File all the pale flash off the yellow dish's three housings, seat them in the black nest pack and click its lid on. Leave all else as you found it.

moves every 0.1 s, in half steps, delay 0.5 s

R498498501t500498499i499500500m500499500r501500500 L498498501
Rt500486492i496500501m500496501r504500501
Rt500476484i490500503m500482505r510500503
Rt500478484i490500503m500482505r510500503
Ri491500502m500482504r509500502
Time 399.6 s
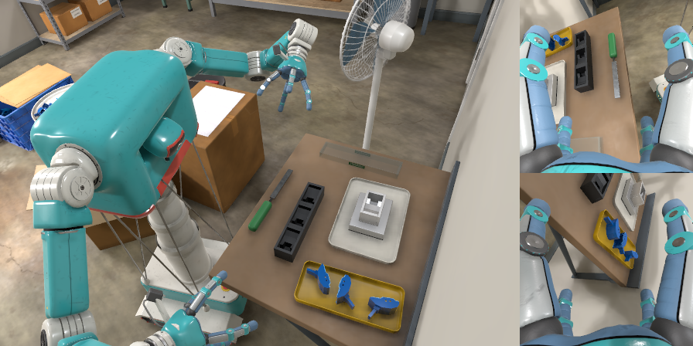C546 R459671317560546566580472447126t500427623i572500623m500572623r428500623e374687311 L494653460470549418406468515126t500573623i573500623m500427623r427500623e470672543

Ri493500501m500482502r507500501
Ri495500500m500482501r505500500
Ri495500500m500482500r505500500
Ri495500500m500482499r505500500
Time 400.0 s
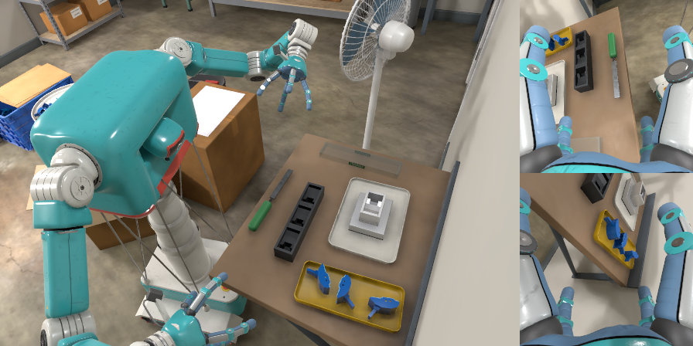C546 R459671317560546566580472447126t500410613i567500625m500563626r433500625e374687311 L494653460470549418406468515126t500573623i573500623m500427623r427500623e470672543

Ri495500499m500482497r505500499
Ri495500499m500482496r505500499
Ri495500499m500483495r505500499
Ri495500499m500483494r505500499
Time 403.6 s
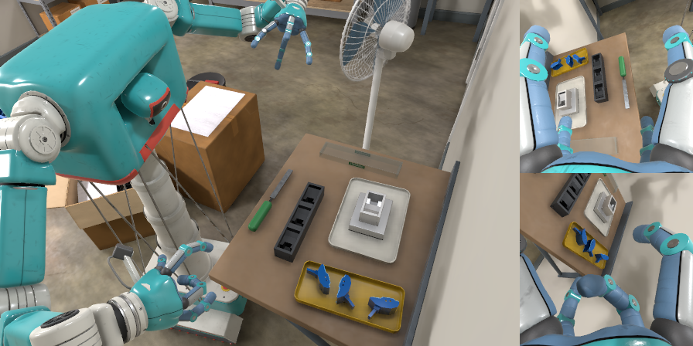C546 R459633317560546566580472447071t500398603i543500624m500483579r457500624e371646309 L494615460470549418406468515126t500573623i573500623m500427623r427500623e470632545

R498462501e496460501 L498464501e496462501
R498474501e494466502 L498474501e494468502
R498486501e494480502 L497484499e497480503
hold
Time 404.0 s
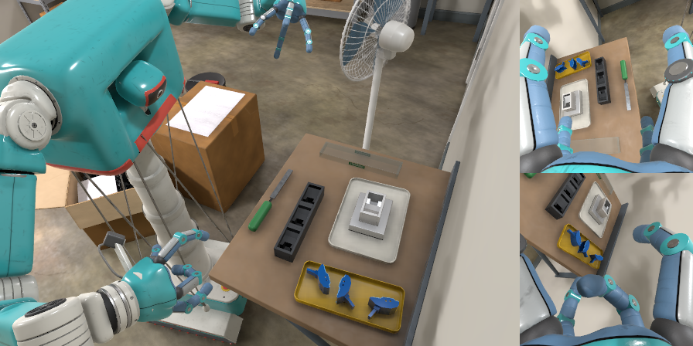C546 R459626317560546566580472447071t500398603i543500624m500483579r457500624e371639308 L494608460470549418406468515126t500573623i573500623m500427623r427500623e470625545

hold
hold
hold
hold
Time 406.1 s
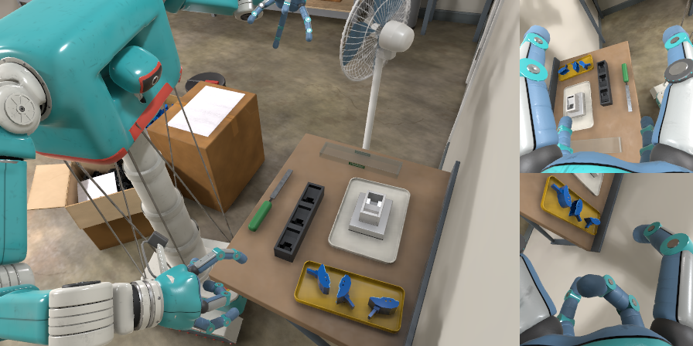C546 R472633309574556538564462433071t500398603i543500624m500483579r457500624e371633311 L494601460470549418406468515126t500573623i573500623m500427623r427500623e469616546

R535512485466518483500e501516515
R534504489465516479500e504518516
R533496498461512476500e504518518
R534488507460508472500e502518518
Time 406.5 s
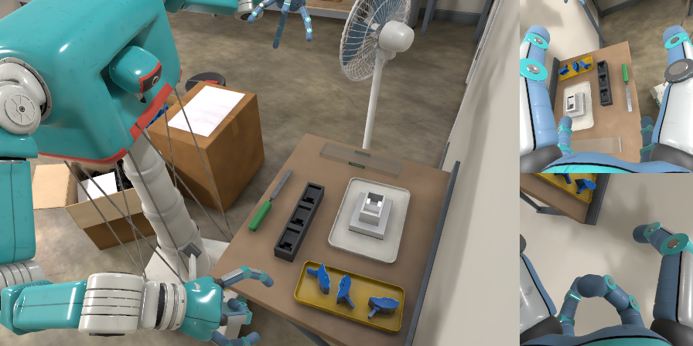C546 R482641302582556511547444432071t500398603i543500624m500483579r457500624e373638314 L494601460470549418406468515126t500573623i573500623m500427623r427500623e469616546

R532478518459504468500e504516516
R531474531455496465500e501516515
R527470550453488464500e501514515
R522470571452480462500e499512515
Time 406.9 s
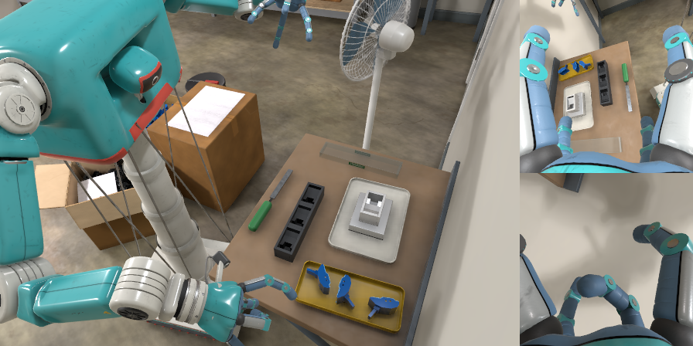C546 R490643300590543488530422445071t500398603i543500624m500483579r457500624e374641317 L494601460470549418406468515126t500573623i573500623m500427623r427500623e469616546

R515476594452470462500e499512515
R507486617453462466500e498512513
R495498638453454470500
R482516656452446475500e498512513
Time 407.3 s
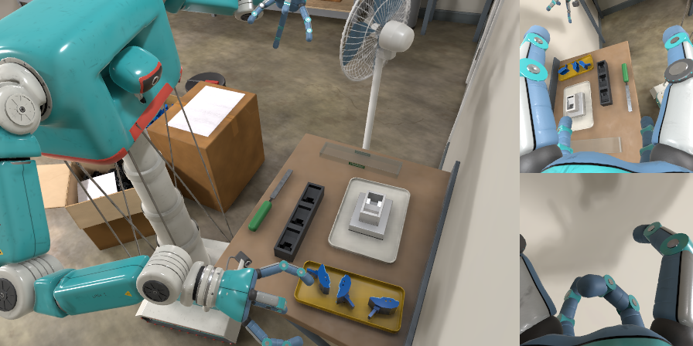C546 R496638304596518481511405470071t500398603i543500624m500483579r457500624e374644320 L494601460470549418406468515126t500573623i573500623m500427623r427500623e469616546

R467534665454440479500e498512513
R450552672454434485500e500510513
R432562670453430489500e502508510
R419568656451428494500e502504506
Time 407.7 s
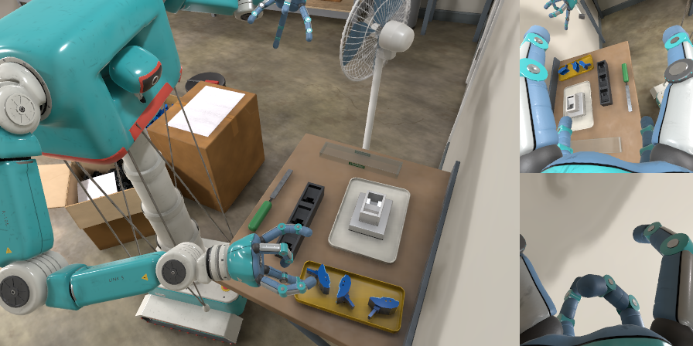C546 R499634331599486509485401507071t500398603i543500624m500483579r457500624e374647323 L494601460470549418406468515126t500573623i573500623m500427623r427500623e469616546

R410566637447430494500e506500500
R408560610444434493500e512494493
R413554581442438492500e516488486
R418550556437444491500e519484482
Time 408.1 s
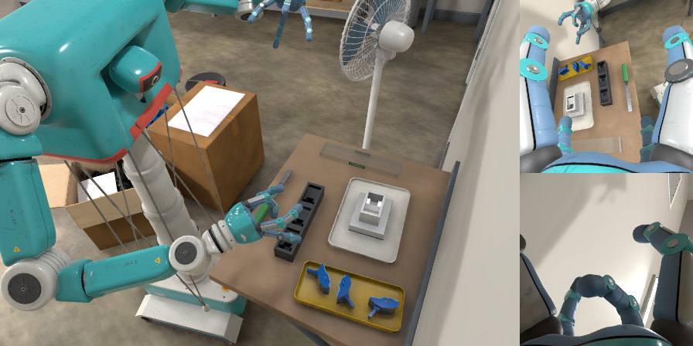C546 R488644368581485557465410527071t500398603i543500624m500483579r457500624e373649326 L494601460470549418406468515126t500573623i573500623m500427623r427500623e469616546

R427550529437450491500e517482483
R437552508436456494500e517482483
R446552488436464494500e517482483
R456548473436470494500e515482482 L498498501
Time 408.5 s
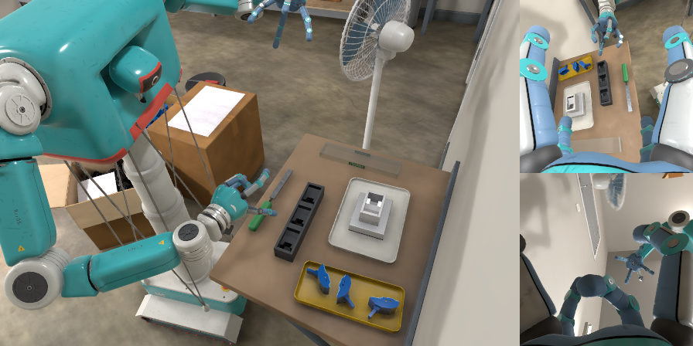C546 R468659393543513589444426538071t500398603i543500624m500483579r457500624e375648326 L494601460470549418406468515126t500573623i573500623m500427623r427500623e469616546

R466544459438474495500e515484484
R475536449440478494500e514484486
R483528442442484493500e512484487
R489520440444490493500e512484487
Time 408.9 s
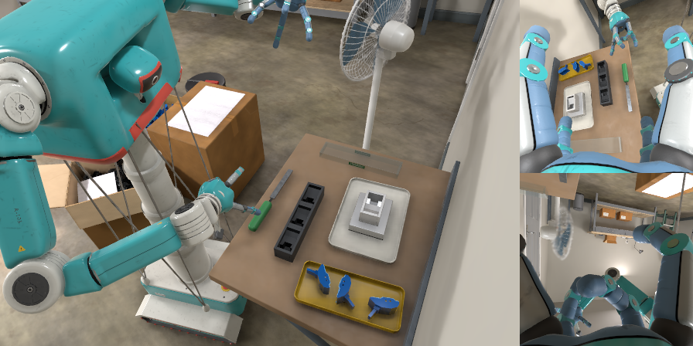C546 R453672396516553583427450546071t500398603i543500624m500483579r457500624e378645322 L494601460470549418406468515126t500573623i573500623m500427623r427500623e469616546

R495512440449494493500e511486490
R499502441452496492500e510488492
R502496442454498491500e510488492
R504492447461500491500e508490493
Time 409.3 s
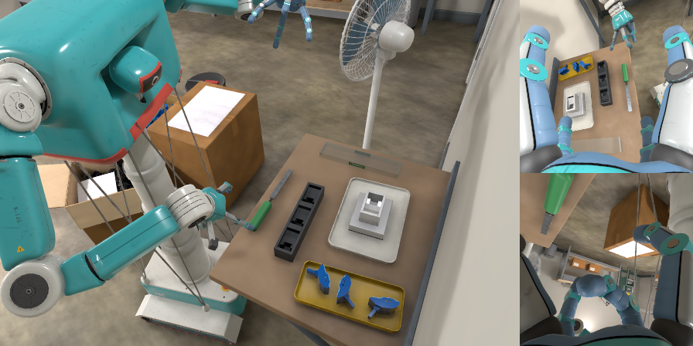C546 R448680386508581558418472550071t500398603i543500624m500483579r457500624e380642319 L494601460470549418406468515126t500573623i573500623m500427623r427500623e469616546

R506488451465502492500e508490493
R505484456469504492500e506490493
R503484463474504493500e504492494
R504484469478504493500e505494496
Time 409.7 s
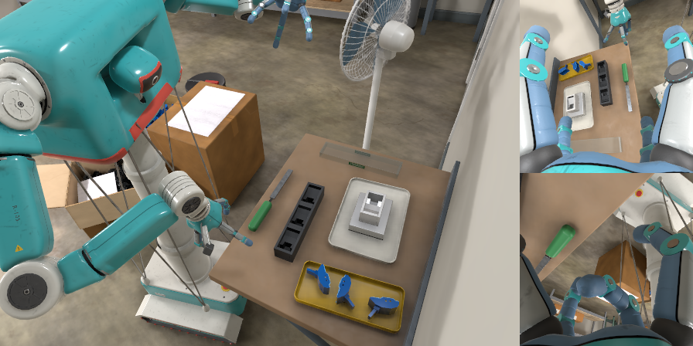C546 R447683372511596525415497552071t500398603i543500624m500483579r457500624e383639317 L494601460470549418406468515126t500573623i573500623m500427623r427500623e469616546

R502486476483502495500e506496498
R502488482486502497500
R502490487490502497500
R499492492495502498500
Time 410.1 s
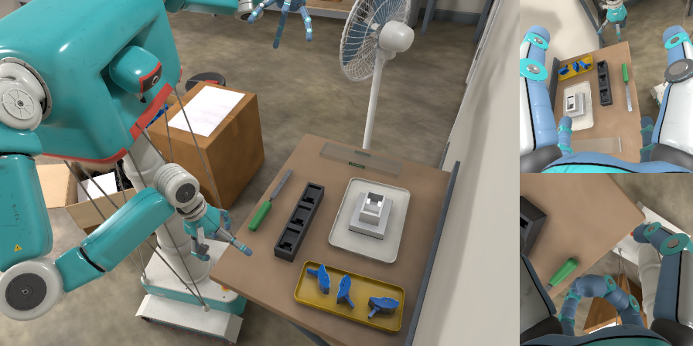C546 R449681361518598500416515552071t500398603i543500624m500483579r457500624e384637315 L494601460470549418406468515126t500573623i573500623m500427623r427500623e469616546

R499496498497500499500
hold
hold
hold
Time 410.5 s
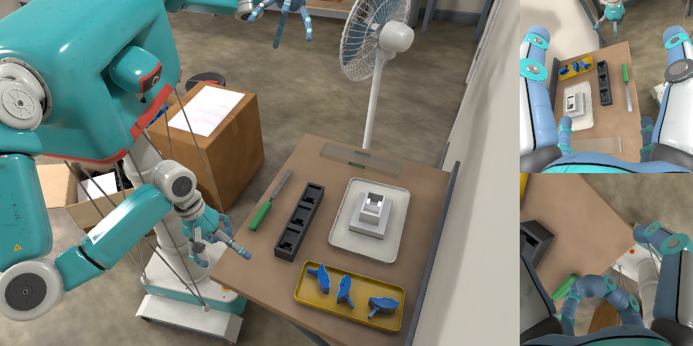C546 R450678356521597488418524551071t500398603i543500624m500483579r457500624e385636314 L494601460470549418406468515126t500573623i573500623m500427623r427500623e469616546

L492512495
L484528487
L474550475
L467566467
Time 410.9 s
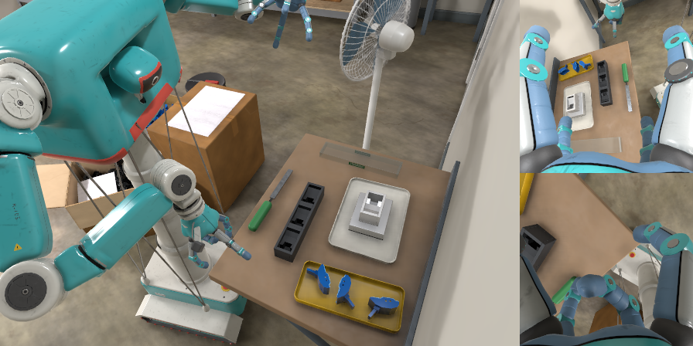C546 R450678355522597486418526551071t500398603i543500624m500483579r457500624e385635314 L494601460470549418406468515126t500573623i573500623m500427623r427500623e469616546

L460578461
L460584459
L457588458
L456588456
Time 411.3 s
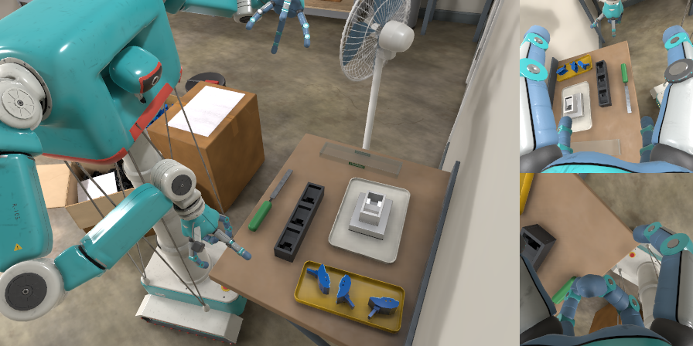C546 R450678355522597486418526551071t500398603i543500624m500483579r457500624e385635314 L493605458470549418406468515126t500573623i573500623m500427623r427500623e468618546

L456588456
L459586458
L460580461
L467568467
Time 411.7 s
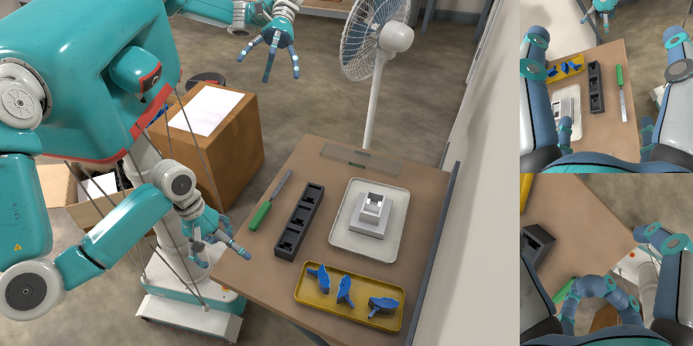C546 R450678355522597486418526551071t500398603i543500624m500483579r457500624e385635314 L483626448470549418407468515126t500573623i573500623m500427623r427500623e461631544

L476550475
L483534483
L491516493
hold
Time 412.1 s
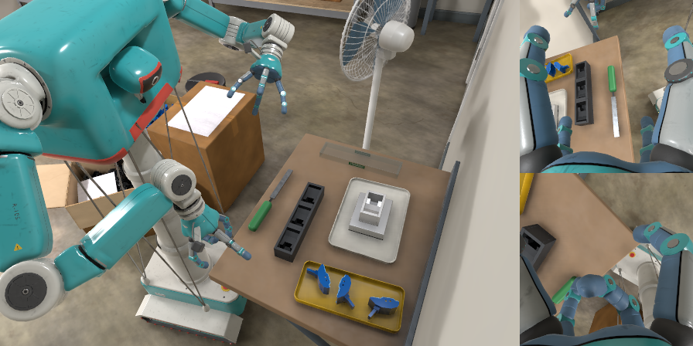C546 R450678355522597486418526551071t500398603i543500624m500483579r457500624e385635314 L475645439470549418407468515126t500573623i573500623m500427623r427500623e454641540

hold
hold
hold
L498496501
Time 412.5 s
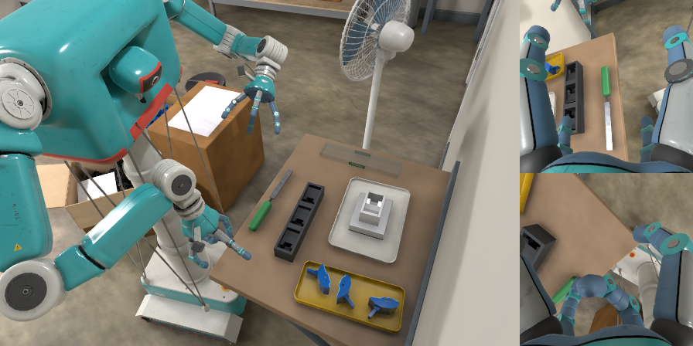C546 R450678355522597486418526551071t500398603i543500624m500483579r457500624e385635314 L471653435470549418407468515126t500573623i573500623m500427623r427500623e450644538

L498494501
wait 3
B500500502
B500500510
B500500522
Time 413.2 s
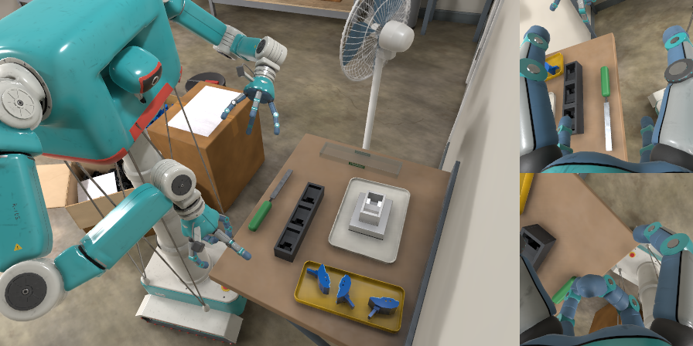C546 R450678355522597486418526551071t500398603i543500624m500483579r457500624e385635314 L471653435470549418406468515126t500573623i573500623m500427623r427500623e450645538

B499500535
L497498503 B499501544
R501498502 B499503553
B499504562
L503498501 B499505570
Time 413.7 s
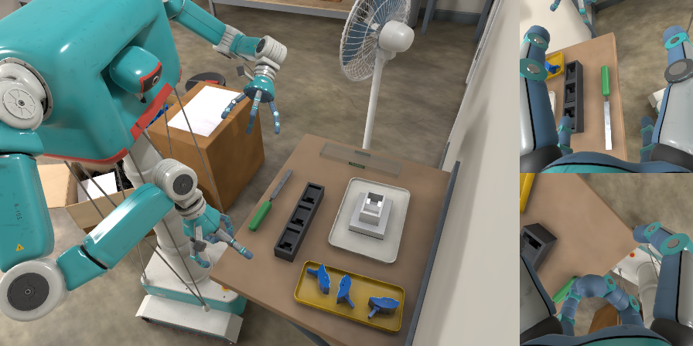C546 R452678357522597487417526549071t500398603i543500624m500483579r457500624e389635314 L471653437472549417406468513126t500573623i573500623m500427623r427500623e448645539

B499506575
B499508578
L498498501 B499511580
R501498502 B500512582
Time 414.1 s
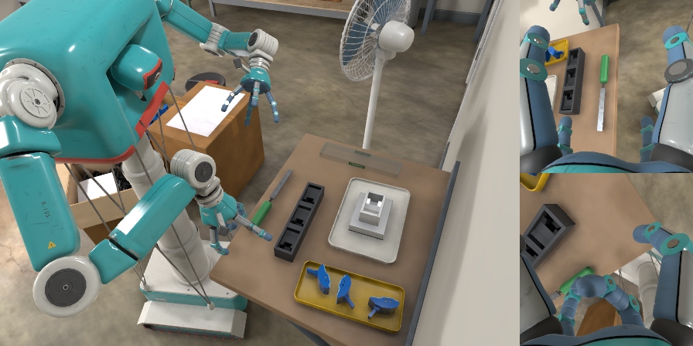C546 R464678367524597490410526536071t500398603i543500624m500483579r457500624e407635316 L470653449484549414405468499126t500573623i573500623m500427623r427500623e433645547

B500515581
B501517576
B501519571
L500498500 B501521561
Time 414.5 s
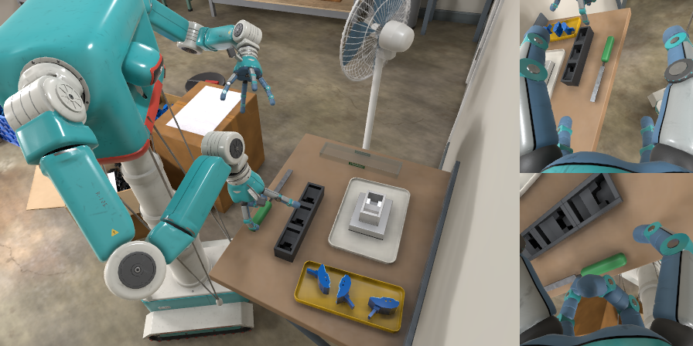C546 R478678385525597496405526516071t500398603i543500624m500483579r457500624e434635323 L466653467503549413408468479126t500573623i573500623m500427623r427500623e408645554

B500523549
R499498498 B500524542
B500526534
B499527524
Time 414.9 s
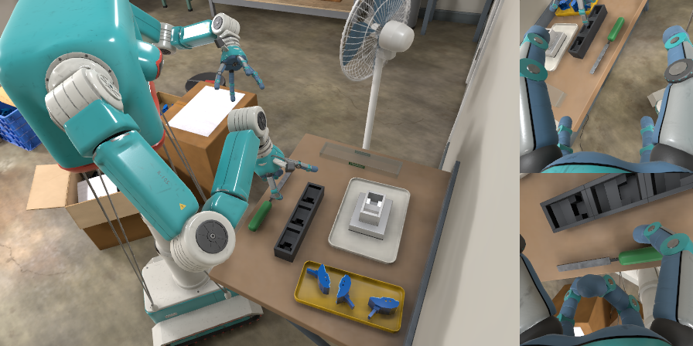C546 R489678408526597502404526493071t500398603i543500624m500483579r457500624e461635337 L459653485524549416415468457126t500573623i573500623m500427623r427500623e382645556

R499498498 L502498499 B499528513
R496496495 B502529508
B511529502
B525529488
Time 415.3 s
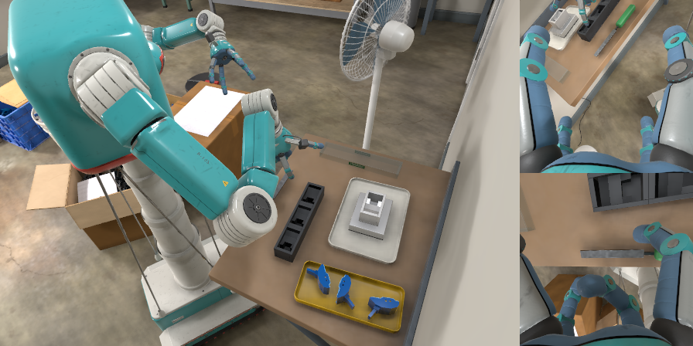C546 R494678422525597505405526480071t500398603i543500624m500483579r457500624e475635348 L453653494535549420422468447126t500573623i573500623m500427623r427500623e368645554

B538528481
R510502503 B548527479
L504498501 B555526479
B558525478
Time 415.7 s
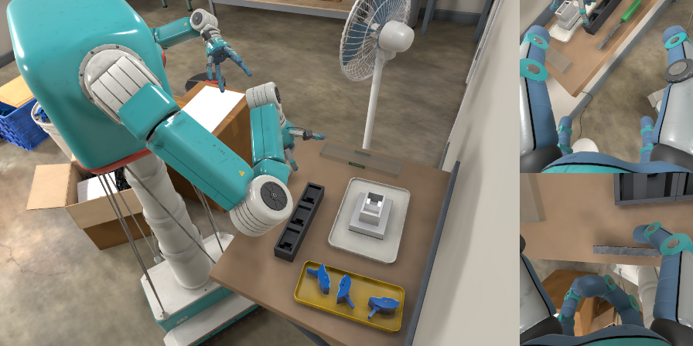C546 R496677429525596507407526475071t500398603i543500624m500483579r457500624e483635354 L452652499539549422425468442126t500573623i573500623m500427623r427500623e364645555

B557524478
R499498498 B551523478
B541523478
B528522477
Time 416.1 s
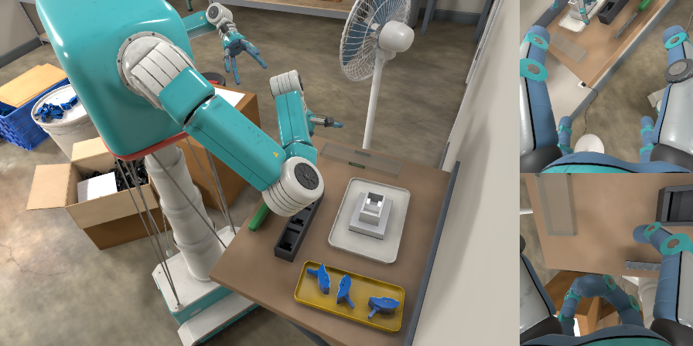C546 R514678441525597507407526474071t500398603i543500624m500483579r457500624e500635365 L470653511540549422425468442126t500573623i573500623m500427623r427500623e380644565

B514522476
L494496496 B503522471
B499522468
B498520469
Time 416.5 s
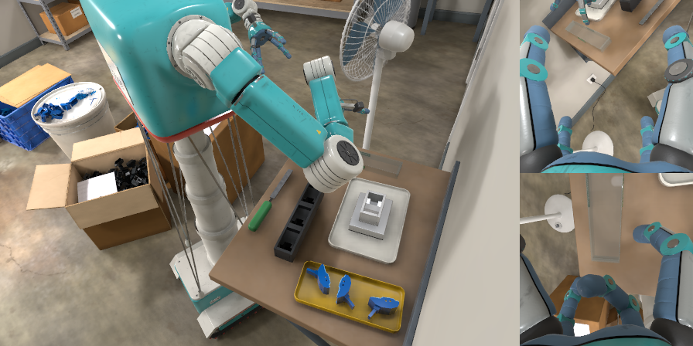C546 R532678453525597507407525474071t500398603i543500624m500483579r457500624e515635375 L487653522540549422426468442126t500573623i573500623m500427623r427500623e395644575

R503498501 B497519458
L502498499 B497519445
R499498496 B497517440
B496514436
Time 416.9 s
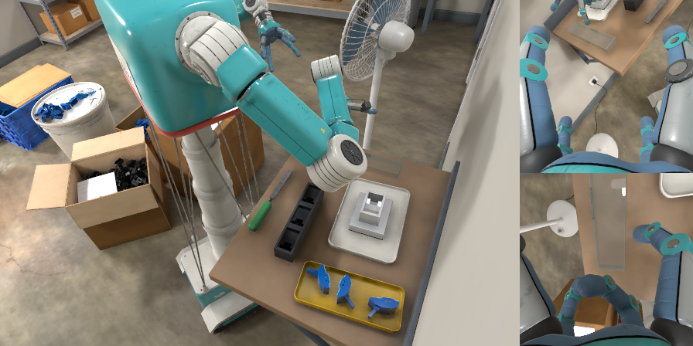C546 R534678448525597505406526480071t500398603i543500624m500483579r457500624e516635374 L494652521535549420422468446126t500573623i573500623m500427623r427500623e408644581

B497513429
L499498498 B498511429
R500498500 B498509427
B498507429
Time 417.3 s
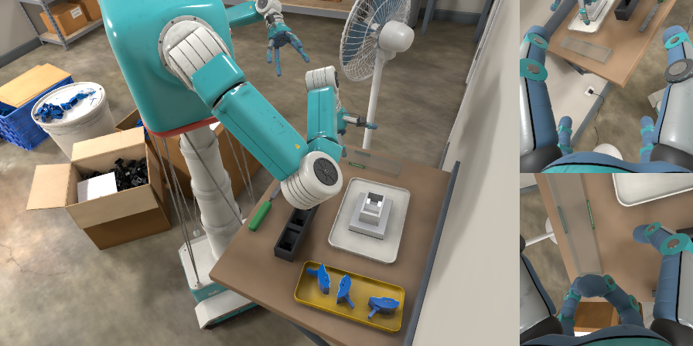C546 R529678433526597501404526495071t500398603i543500624m500483579r457500624e500635362 L500652510522549416415468459126t500573623i573500623m500427623r427500623e425645583

B499505439
B500503449
B501501458
B501500469
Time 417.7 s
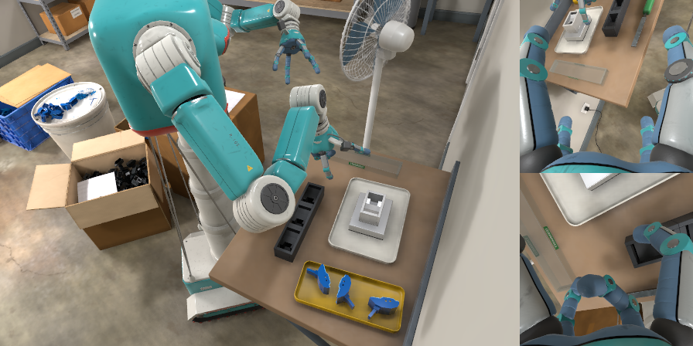C546 R518678412525597496405526515071t500398603i543500624m500483579r457500624e474635349 L506652494504549413408468478126t500573623i573500623m500427623r427500623e448645581

B501499483
R501498502
L499498503
hold
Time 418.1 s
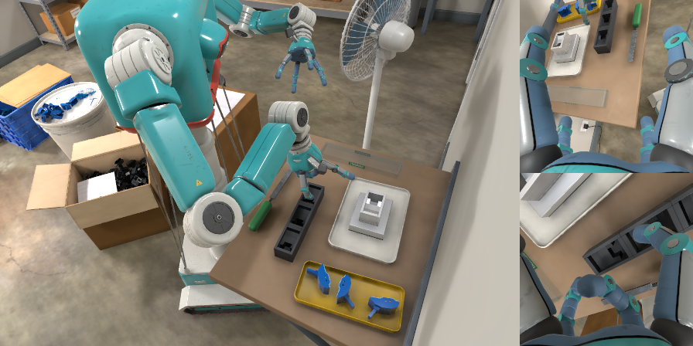C546 R507678399525597492408526530071t500398603i543500624m500483579r457500624e454635343 L508652481490549413406468492126t500573623i573500623m500427623r427500623e464645576

hold
R499498496 B500500500
R496500482499500498500
R491504465499500496500
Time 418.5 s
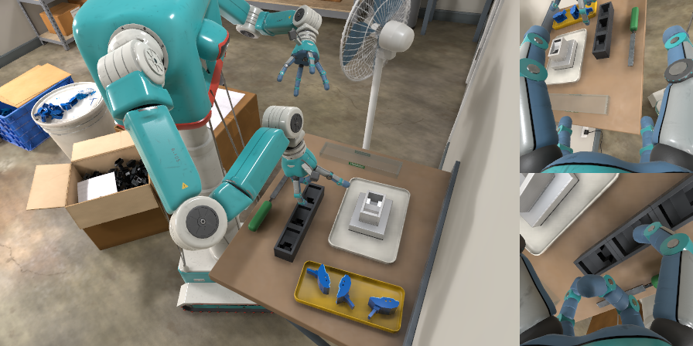C546 R505678397524597491409526532071t500398603i543500624m500483579r457500624e451635343 L509653479488549414405468495126t500573623i573500623m500427623r427500623e467645575

R487508441498500494500
R483514419498500494500
R482516404497500492500
R480518394497500492500
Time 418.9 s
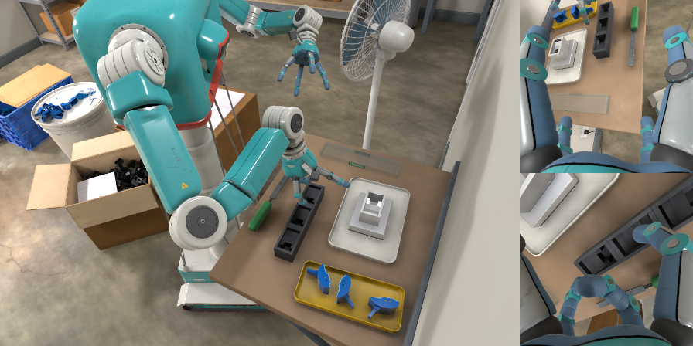C546 R505678396524597491409526532071t500398603i543500624m500483579r457500624e451635342 L509653479488549414405468495126t500573623i573500623m500427623r427500623e467645575

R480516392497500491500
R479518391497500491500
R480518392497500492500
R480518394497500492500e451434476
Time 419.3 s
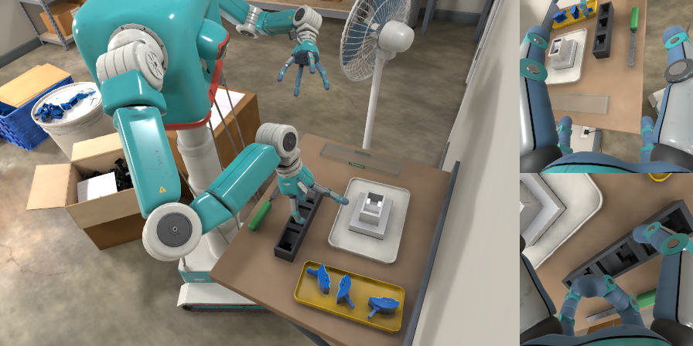C546 R502681379529595490410531532071t500398603i543500624m500483579r457500624e437627332 L509653479488549414405468495126t500573623i573500623m500427623r427500623e467645575

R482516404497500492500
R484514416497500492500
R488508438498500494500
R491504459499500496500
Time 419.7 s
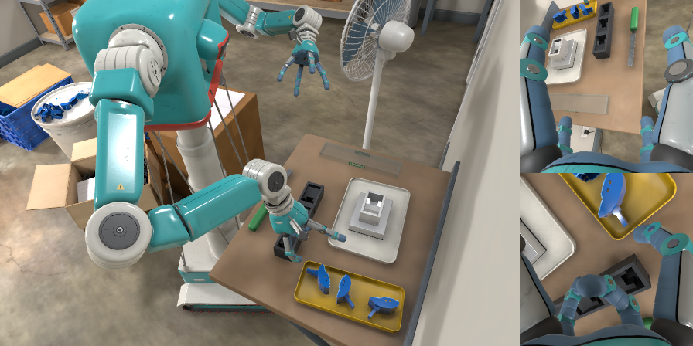C546 R499685358534593488412536531071t500398603i543500624m500483579r457500624e425617325 L509653479488549414405468495126t500573623i573500623m500427623r427500623e467645575

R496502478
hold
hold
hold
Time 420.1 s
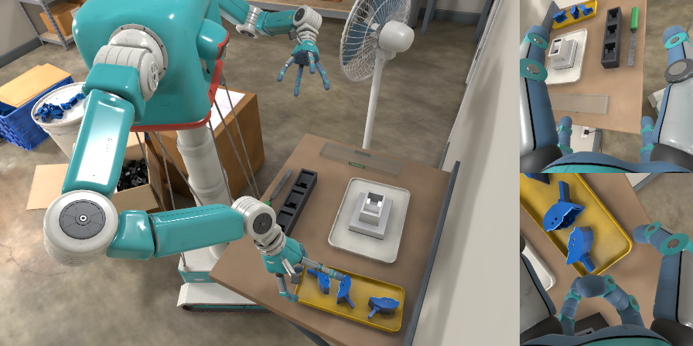C546 R495689337539591486414541531071t500398603i543500624m500483579r457500624e416604321 L509653479488549414405468495126t500573623i573500623m500427623r427500623e467645575

R498498501
R498500501
R499514498500502500500
R500528494500504500500
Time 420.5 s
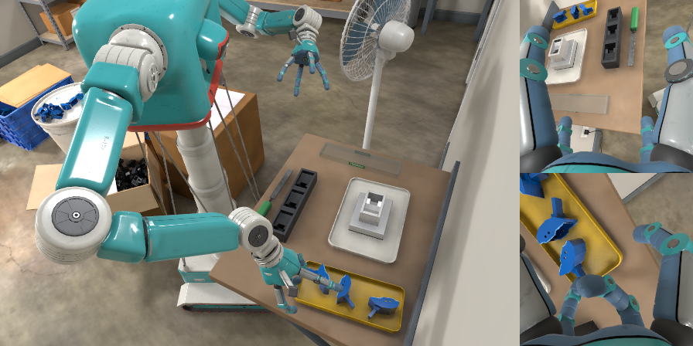C546 R495690334540591486415542531071t500398603i543500624m500483579r457500624e415603321 L509653479488549414405468495126t500573623i573500623m500427623r427500623e467645575

R499538492500504500500
R499542492499504498500
R499536496
R494526500
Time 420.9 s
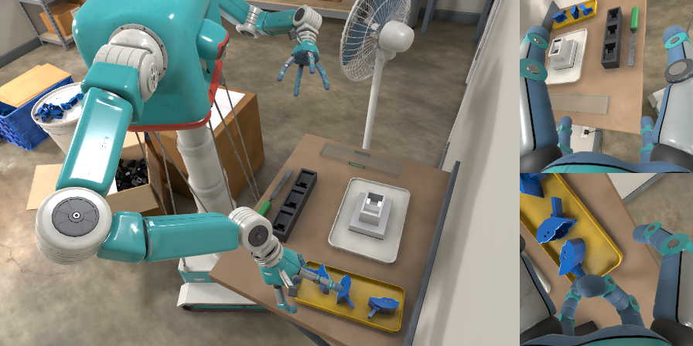C546 R495690335540591486415542531071t500398603i543500624m500483579r457500624e415603321 L509653479488549414405468495126t500573623i573500623m500427623r427500623e467645575

R485512506
R476502509
R474498510
R477498506e489490498
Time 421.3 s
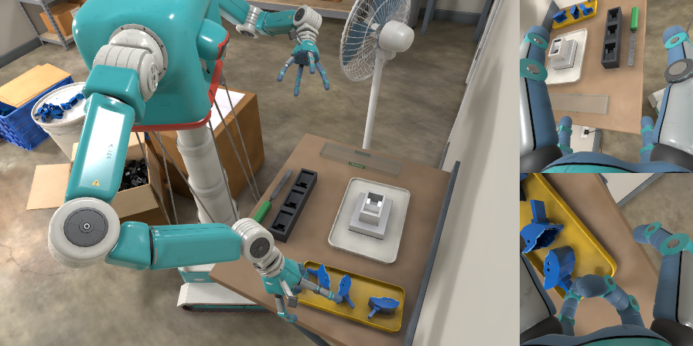C546 R495699333540590485416543533071t500398603i543500624m500483579r457500624e415612324 L509653479488549414405468495126t500573623i573500623m500427623r427500623e467645575

R487498505
R494498502r500500499
hold
hold
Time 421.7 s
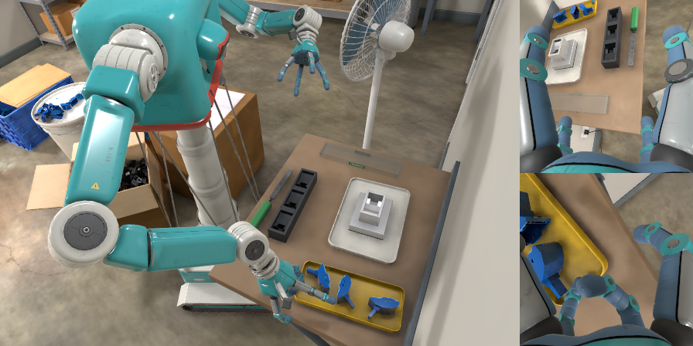C546 R491701335540590484416543533071t500398603i543500624m500483579r457500624e412613324 L509653479488549414405468495126t500573623i573500623m500427623r427500623e467645575

R494478502
R495456504499496503500
R508432504493478509500
R523418504488458515500
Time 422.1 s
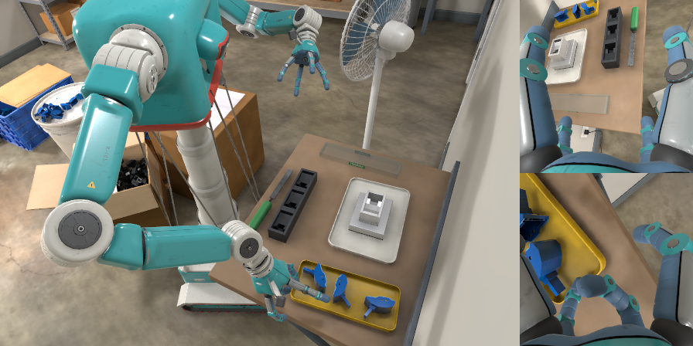C546 R489701335540590484416543533071t500398603i543500624m500483579r457500623e411612324 L509653479488549414405468495126t500573623i573500623m500427623r427500623e467645575

R536410506483444519500r500500501
R542410504482436521500
R539418503482434521500
R539426503483432519500
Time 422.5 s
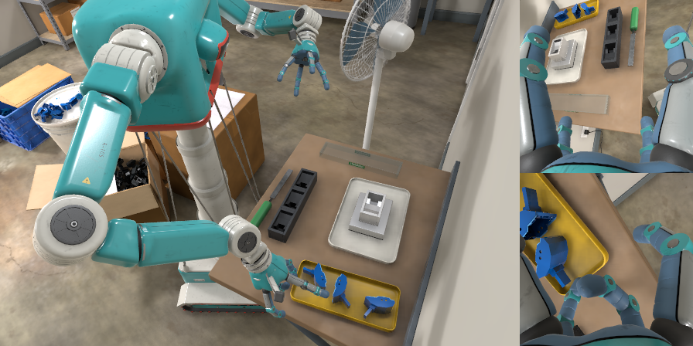C546 R489693336538591485413541527071t500398603i543500624m500483579r457500623e413604322 L509653479488549414405468495126t500573623i573500623m500427623r427500623e467645575

R537436503483430519500
R535444502485430518500
R533452503487430516500
R533460503487428516500
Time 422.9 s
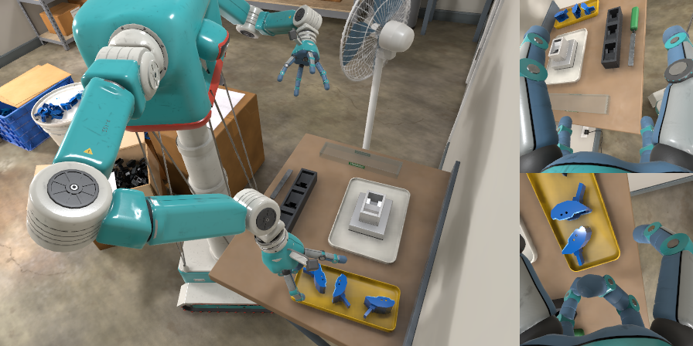C546 R497677336532594488406530487071t500398603i543500624m500483579r457500623e421590319 L509653479488549414405468495126t500573623i573500623m500427623r427500623e467645575

R530470502488428515500
R527478503490428512500
R524484502490428512500
R524490502489428510500
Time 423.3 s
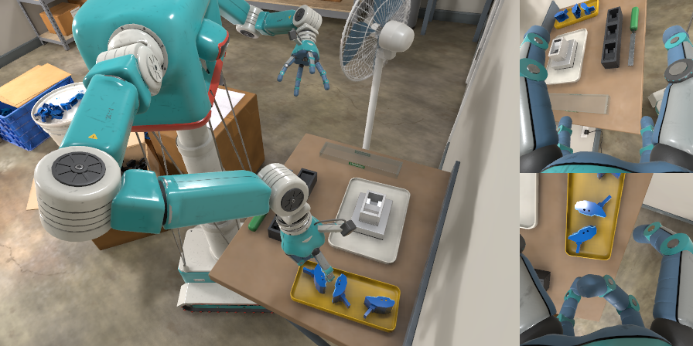C546 R505663337523597492426512434071t500398603i543500624m500483579r457500624e429584320 L509653479488549414405468495126t500573623i573500623m500427623r427500623e467645575

R522500501491426510500
R520508501493426509500
R518516502493428509500
R515524501492428507500
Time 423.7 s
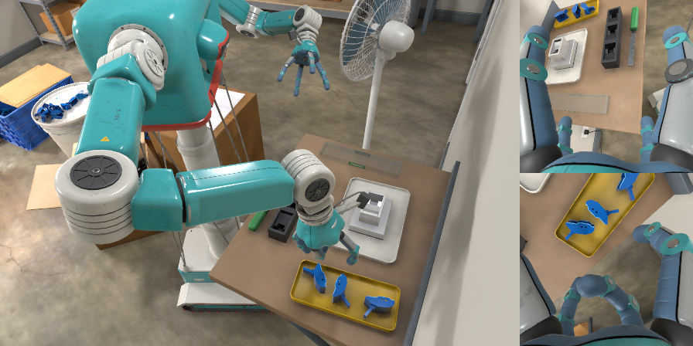C546 R511659338516599495469500405071t500398603i543500624m500483579r457500624e435588320 L509653479488549414405468495126t500573623i573500623m500427623r427500623e467645575

R513532500493426505500
R511540500493426505500
R509550501493426505500
R507556502493428505500
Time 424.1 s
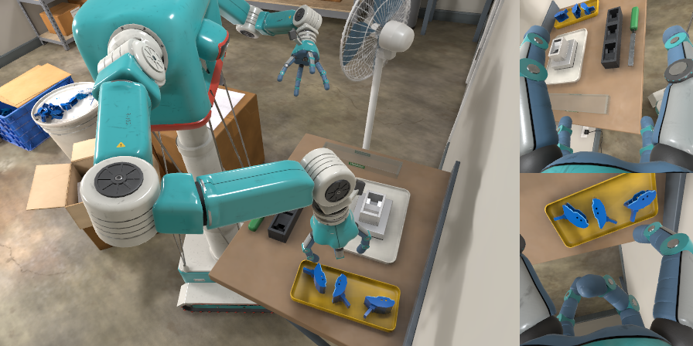C546 R515660338512599497516495401071t500398603i543500624m500483579r457500624e439591321 L509653479488549414405468495126t500573623i573500623m500427623r427500623e467645575

R504562501494430502500
R502564499494434502500
R500554500496450501500
R501536502498466501500
